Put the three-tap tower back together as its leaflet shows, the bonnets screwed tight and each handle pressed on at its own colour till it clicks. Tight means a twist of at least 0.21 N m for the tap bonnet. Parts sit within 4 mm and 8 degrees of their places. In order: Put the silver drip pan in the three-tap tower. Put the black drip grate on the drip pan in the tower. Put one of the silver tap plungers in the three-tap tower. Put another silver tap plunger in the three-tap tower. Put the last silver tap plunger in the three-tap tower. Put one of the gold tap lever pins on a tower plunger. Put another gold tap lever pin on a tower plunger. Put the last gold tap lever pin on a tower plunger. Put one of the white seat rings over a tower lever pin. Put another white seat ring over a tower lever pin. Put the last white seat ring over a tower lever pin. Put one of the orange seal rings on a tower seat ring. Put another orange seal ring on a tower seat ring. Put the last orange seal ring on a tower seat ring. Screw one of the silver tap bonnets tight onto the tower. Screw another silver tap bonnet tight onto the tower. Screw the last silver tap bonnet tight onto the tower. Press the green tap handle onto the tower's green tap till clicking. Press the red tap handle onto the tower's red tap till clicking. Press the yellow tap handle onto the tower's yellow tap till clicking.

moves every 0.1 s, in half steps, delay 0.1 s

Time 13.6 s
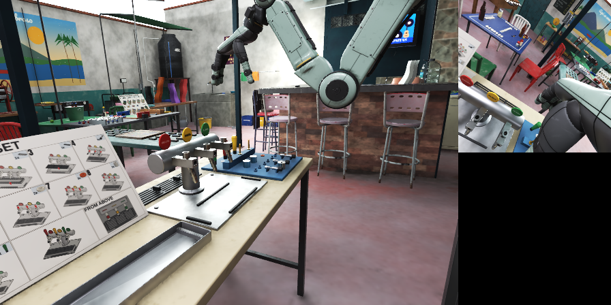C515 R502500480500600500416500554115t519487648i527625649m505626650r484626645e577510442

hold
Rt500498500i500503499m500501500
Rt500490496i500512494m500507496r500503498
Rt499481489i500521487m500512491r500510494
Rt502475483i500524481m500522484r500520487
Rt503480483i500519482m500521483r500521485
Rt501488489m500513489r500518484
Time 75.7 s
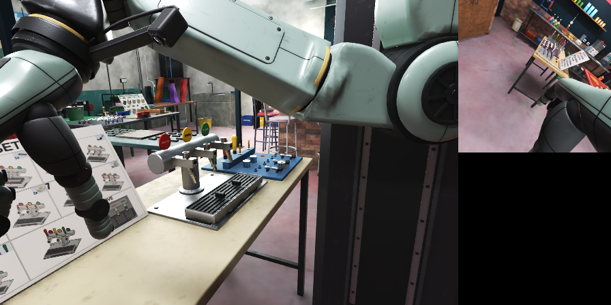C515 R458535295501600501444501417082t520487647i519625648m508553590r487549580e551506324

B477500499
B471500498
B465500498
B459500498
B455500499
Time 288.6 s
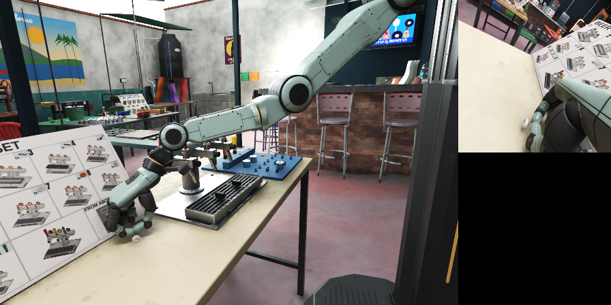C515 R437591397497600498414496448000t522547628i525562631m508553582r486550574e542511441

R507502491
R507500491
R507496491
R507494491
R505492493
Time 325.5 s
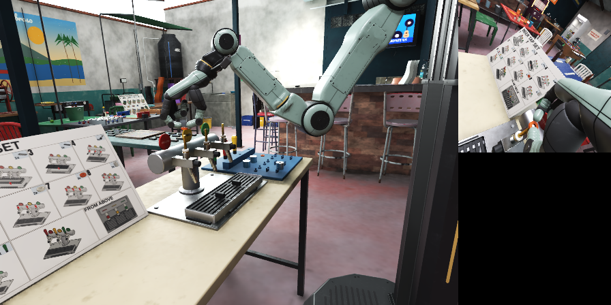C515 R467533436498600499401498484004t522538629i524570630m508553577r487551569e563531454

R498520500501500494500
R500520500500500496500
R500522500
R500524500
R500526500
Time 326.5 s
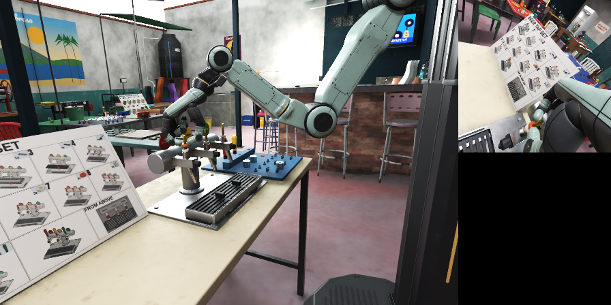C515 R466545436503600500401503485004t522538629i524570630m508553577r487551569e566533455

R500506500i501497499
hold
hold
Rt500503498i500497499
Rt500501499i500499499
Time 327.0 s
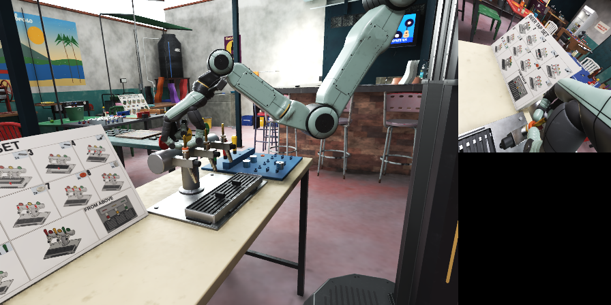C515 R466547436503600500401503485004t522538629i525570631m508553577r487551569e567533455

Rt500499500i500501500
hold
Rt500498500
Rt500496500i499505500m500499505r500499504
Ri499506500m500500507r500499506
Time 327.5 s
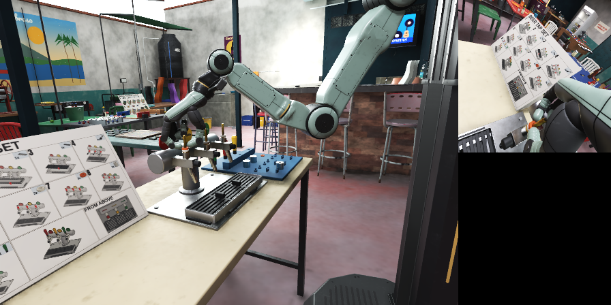C515 R466547436503600500401503485006t522537629i525571631m508553577r487551569e567533455

Rt501499500i499505500m500500507r500498508
Rm500500506
Rm500500505r500499504
hold
hold
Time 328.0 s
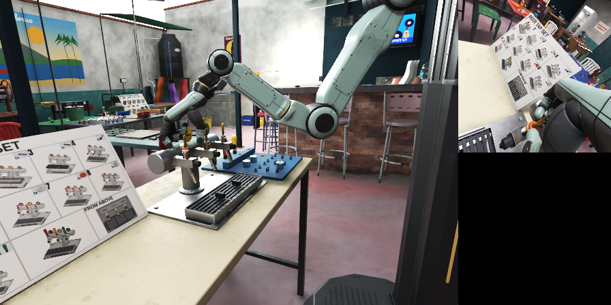C515 R466547436503600500401503485011t522535629i523577631m508553588r487548579e567533455

R500486500i500501500
R500470500
R502456502
R505452506
R510456521
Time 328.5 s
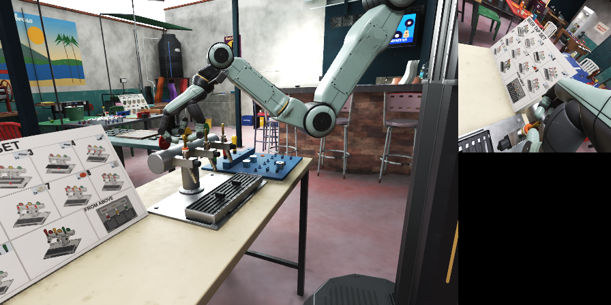C515 R466541436503600500401503485011t522535629i523578631m508553589r487548579e564532455

R518464540
R530478563502500500500
R540490580502502500500
R545496590
R548500596502502500500
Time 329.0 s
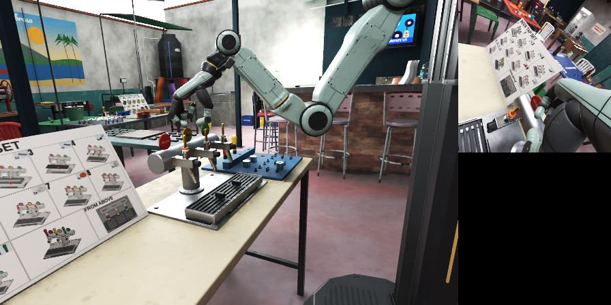C515 R473533450502600500401502485011t522535629i523578631m508553589r487548579e565532460

R548500598502502502500
R548500598
R548500600
R548504598502502500500
R546512596502504502500
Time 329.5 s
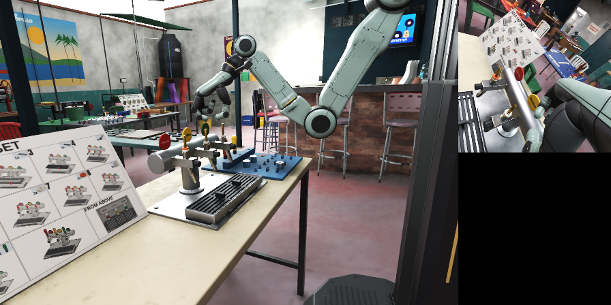C515 R486533476500600501401500486011t522535629i523578631m508553589r487548579e574536471

R548518596502506502500
R545524594504506502500
R545530592504506502500
R547534590504506500500
R547538590504506500500
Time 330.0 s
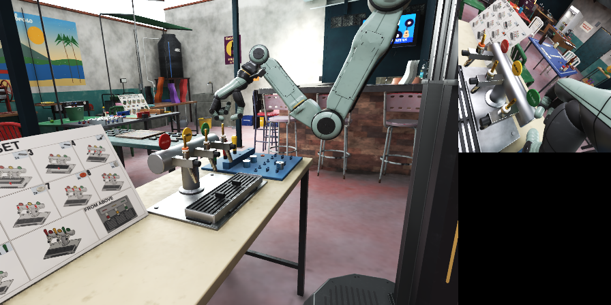C515 R498538502498600503400498491011t522535629i523578631m508553589r487548579e585540479

R547542586504504502500
R548548584502504502500
R550550581
R550552579502502500500
R550552579
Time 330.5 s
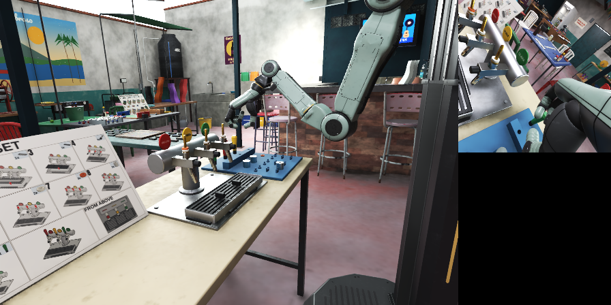C515 R512550526497600504400497494011t522535629i523578631m508553589r487548579e595542482

R550552579502502500500
R550550581
R550550581504502500500
R550552581
R548552578502502500500
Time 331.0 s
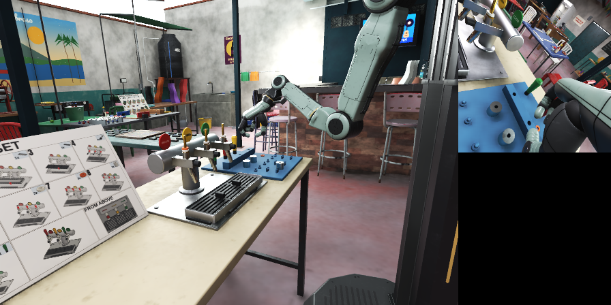C515 R525564549496600506400496495011t522535629i523578631m508553589r487548579e601542486

R543550570502502502500
R538550561
R526548544502502500500
R515544527
R507538511
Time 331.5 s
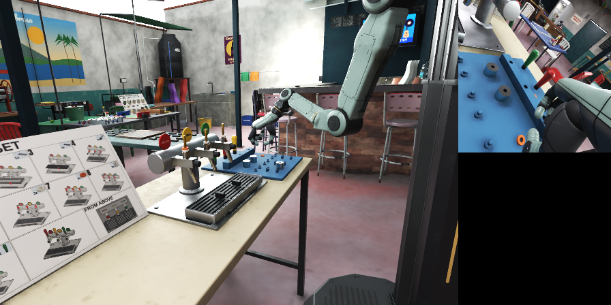C515 R536577566495600506400495496011t522535629i523578631m508553589r487548579e603541492

R502528502
R500516498
hold
hold
hold
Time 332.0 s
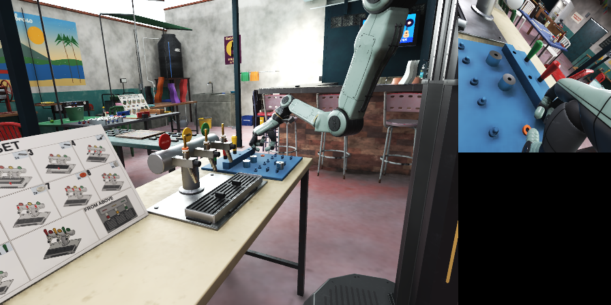C515 R537585568495600507400496497011t522535629i523578631m508553589r487548579e604541492

R500506500
R500514502
R500520502
R500520502
R500518500
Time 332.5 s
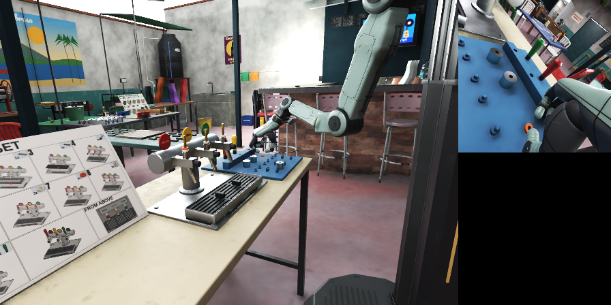C515 R537588568495600507400496497011t522535629i523578631m508553589r487548579e604541492

R500512500502500500500
R500506500
hold
hold
Rt500502500i500498500
Rt500505500i501495500
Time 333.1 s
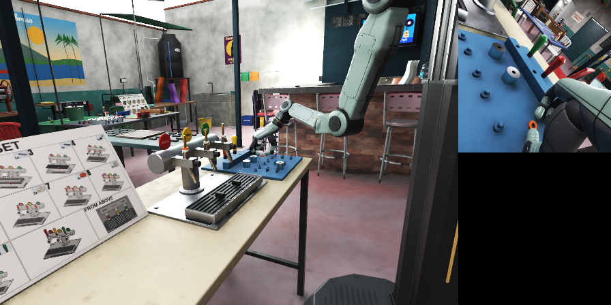C515 R537591568496600507400496497011t522535629i523578631m508553589r487548579e604541491

hold
Ri501495500
Ri500495500
Rt500501500i500495500
Rt500498499i500499499
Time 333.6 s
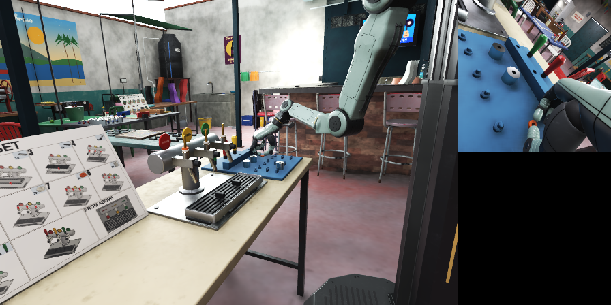C515 R537591568496600507400496497003t522540629i524571631m508553589r487548579e604541491

Rt500501498i500498498m500500499r500500499
Rt500503498i500498498m500500496r500500496
Ri500497499
Rt500504499i501496499m500500496r500500496
Rm500500496r500500497
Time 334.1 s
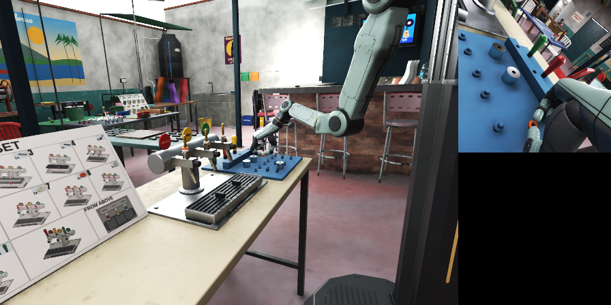C515 R537591568496600507400496497004t522539629i524570630m508553585r487548576e604541491

Rm500500496r500500497
Rm500500496r500501497
hold
R500498500m500500497r500501498
R500494500
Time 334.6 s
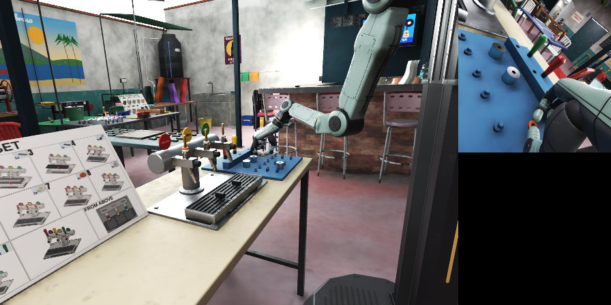C515 R537591568496600507400496497003t522539629i525569631m508553580r487549571e604541491

R500492500r500501498
R500490500
R500490500
R500492500
hold
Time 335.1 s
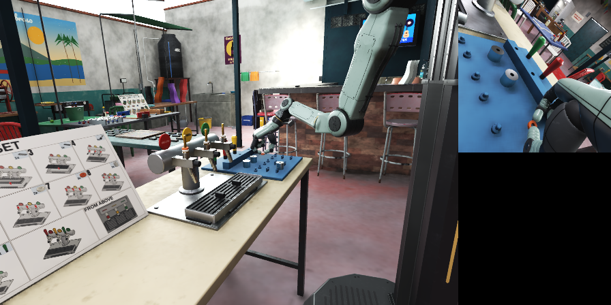C515 R537588568496600507400496497003t522539629i525569631m508553578r487550569e604541492

hold
hold
R498488498
R495472494
R490460483
R483454468
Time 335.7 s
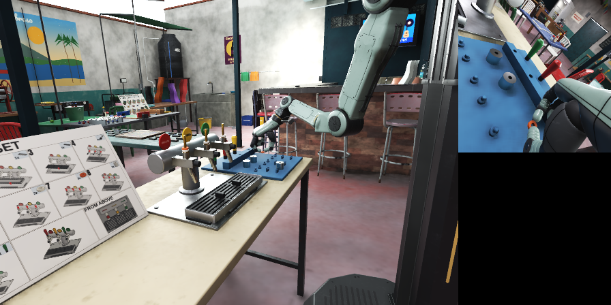C515 R537585568496600508400496497003t522539629i525569631m508553578r487550569e603541491

R473450450
R464446437498500500500
R459444430
R458444426
R458444424498500500500
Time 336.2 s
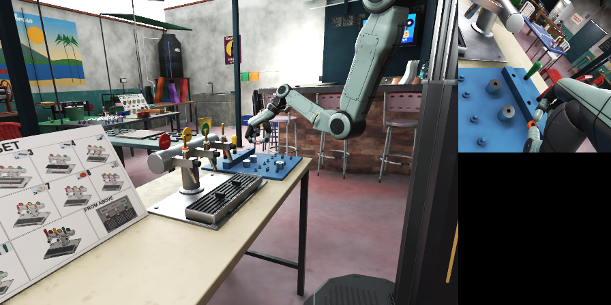C515 R529571554496600508400496497003t522539629i525569631m508553578r487550569e603542485

R456444424
R456446424
R456446424496500500500
R458446424
R458446424
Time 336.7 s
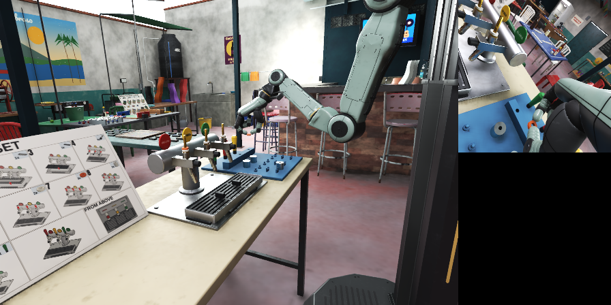C515 R517556533496600507400496498003t522539629i525569631m508553578r487550569e600543480

R458448422498500498500
R458448422496500498500
R456450422
R456454420
R456460416
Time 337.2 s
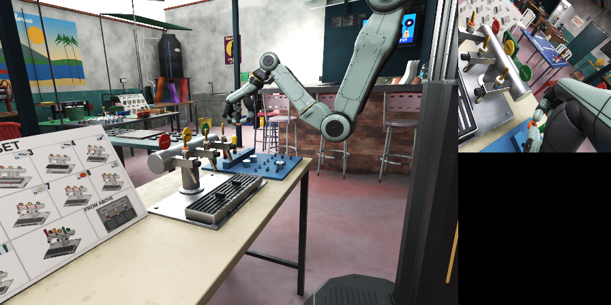C515 R506541511497600505400497498003t522539629i525569631m508553578r487550569e591542478

R455466414
R451472412496500500500
R451478412
R451480412498498500500
R451482412
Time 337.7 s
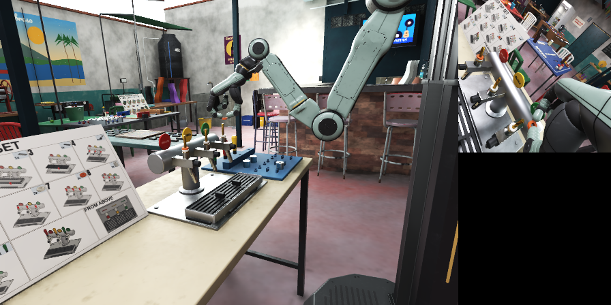C515 R493533487497600504400497499003t522539629i525569631m508553578r487550569e580539473

R453482414
R456486420
R465494435
R475500454
R485508473
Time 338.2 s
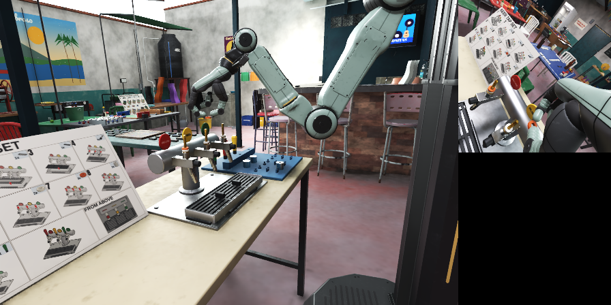C515 R481529465497600504400497498003t522539629i525569631m508553578r487550569e570535465

R493512491
R500508498
hold
R500500500498500500500
hold
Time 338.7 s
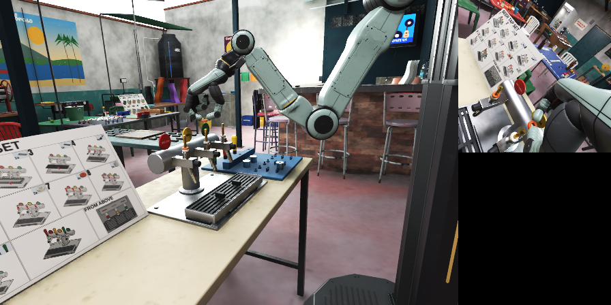C515 R479531461497600503400497498003t522539629i525569631m508553578r487550569e571535463

R500500500
hold
R502506500
R502512500
R502518500500500502500
R502520498t501504499i500496498r500501500
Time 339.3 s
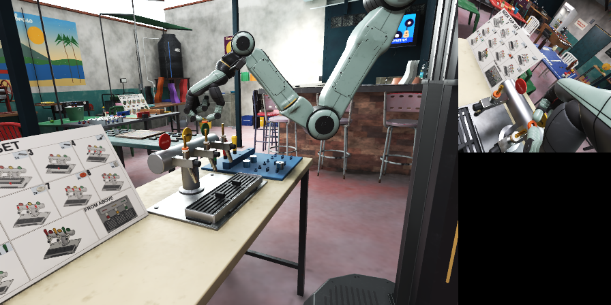C515 R479532461497600503400497498003t522539629i525569631m508553578r487550569e572536463

R502522498
R502522500
R502522500
R500524500498500500500
R500526502
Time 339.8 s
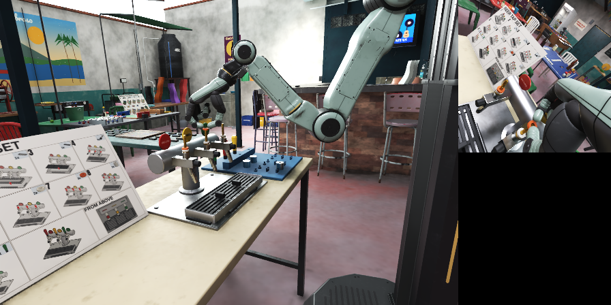C515 R479538461496600503400496498003t523539630i524569631m508553578r487551569e576538463

R500526502496500500500
R500524500
R500524500
R500520500
R500514500
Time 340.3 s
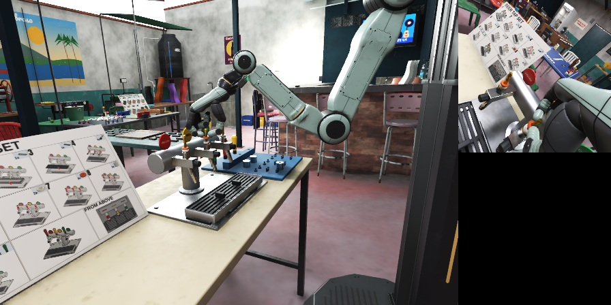C515 R479545461496600500400496498003t523539630i524569631m508553578r487551569e580540463

hold
hold
hold
hold
Rt500502499i500498499
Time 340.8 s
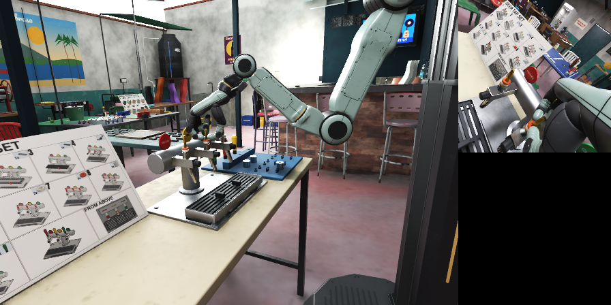C515 R479547461496600500400496498003t523539630i524569631m508553578r487551569e582540463

Rt500499500i500501500
hold
hold
Rt500497500i499505500m500499504r500499504
Rt500496500i499507500m500500507r500499506
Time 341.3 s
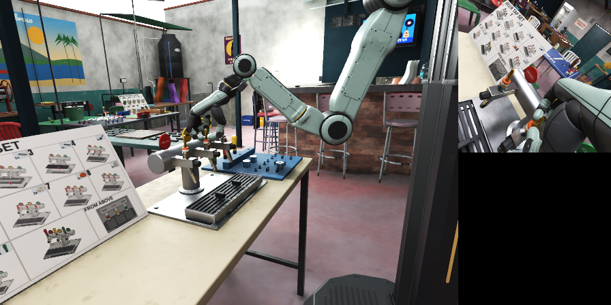C515 R479547461496600500400496498005t523538629i524570631m508553578r487551569e582540463

Rt499497500m500500507r500499506
Rt500500499m500500507r500499506
Rr500498504
Rr500499503
hold
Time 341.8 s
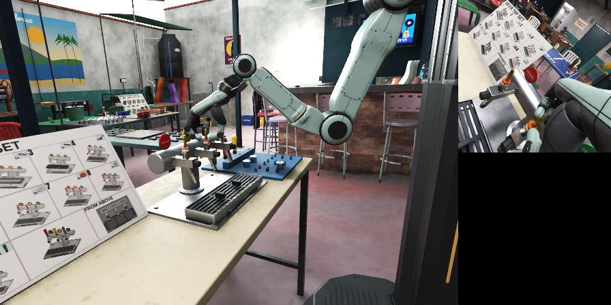C515 R479547461496600500400496498010t523535629i523577631m508552588r487549578e582540463

Rm499500501
hold
Rm500500501
hold
R500490500
R500474500
R500460502
R500452504
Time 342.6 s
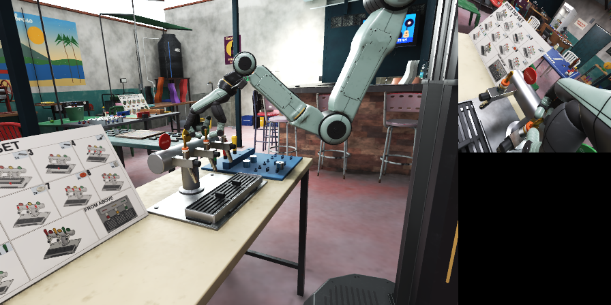C515 R479544461496600500400496498010t523536628i523577631m508552590r487549579e580540463

R501452510500506500500
R504458520500514498500
R509468533500522498500
R511476547500530500500
R513482555502534500500
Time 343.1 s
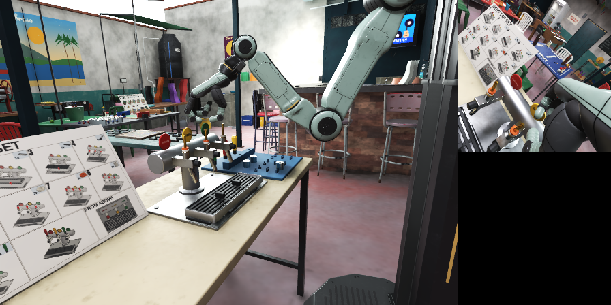C515 R480533464496600501400496505010t523536628i523577631m508552590r487549579e574537464

R514484557502536498500
R514486559502538498500
R514488559504538500500
R514488559504538500500
R516486559502538498500
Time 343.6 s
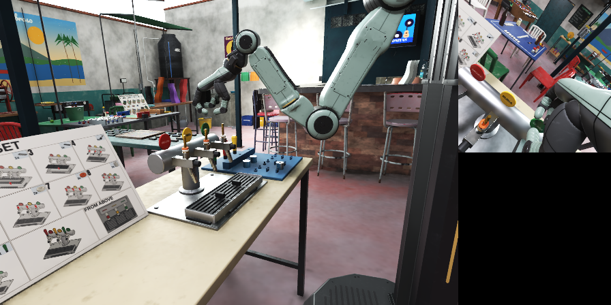C515 R484528481497600503409496541010t523536628i523577631m508552590r487549579e572536466

R516492563502538498500
R517502569504538498500
R519516574504538498500
R524526580502538500500
R526534584502538500500
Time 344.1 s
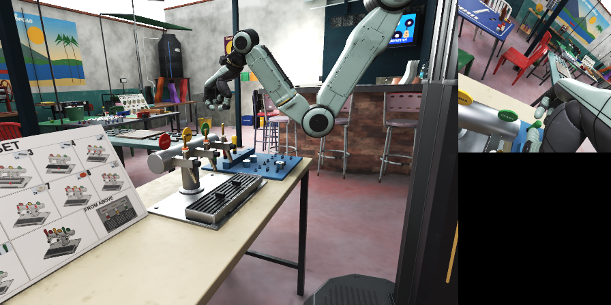C515 R489528500500600504429497571010t523536628i523577631m508552590r487549579e571535469

R527538586502538498500
R525542586502538498500
R524544584504538498500
R522548580504538498500
R519556574502538500500
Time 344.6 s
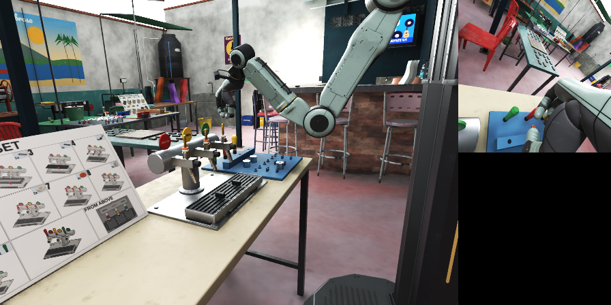C515 R496538523503600505459497591010t523536628i523577631m508552590r487549579e574536475

R515562571502538500500
R513568567502538498500
R512570565502538498500
R512570563502538498500
R510570565502538500500
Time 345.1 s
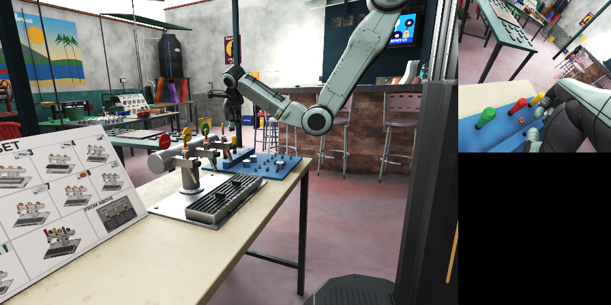C515 R501555543506600503495497600010t523536628i523577631m508552590r487549579e575536480

R510572565502538500500
R510570559502534498500
R509566553502530498500
R508560539502524500500
R505556526502516502500
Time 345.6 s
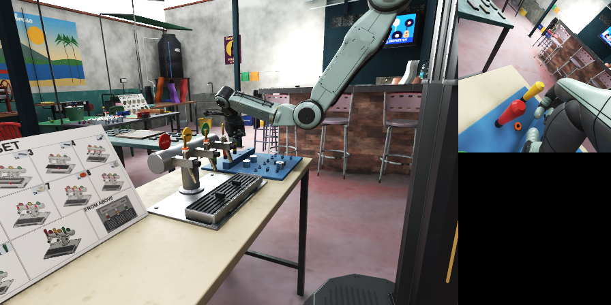C515 R504574559509600501528496596010t523536628i523577631m508552590r487549579e569531487

R501548512
R500536504500502500500
R500520500
hold
R500500498
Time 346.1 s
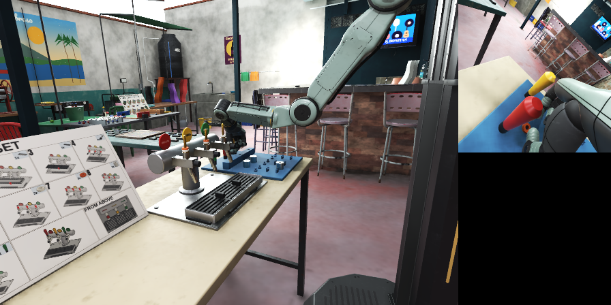C515 R504585563509600501536496593010t523536628i523577631m508552590r487549579e567529490

hold
hold
R500504500
R500508500502500502500
R502510500
